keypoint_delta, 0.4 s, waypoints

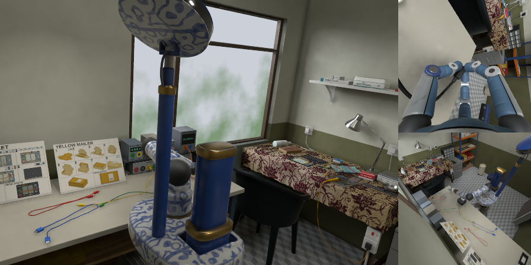R 221 776 1701, 77 50 39, 61 -43 -66, 7, tips 0 -13 146, 7 4 144, -11 7 146. Base. Camera 818, 2 26 97, 100 -9 0

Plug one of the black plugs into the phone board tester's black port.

R500492500504497495496502504t500512494i492496496m512489491 B500500500
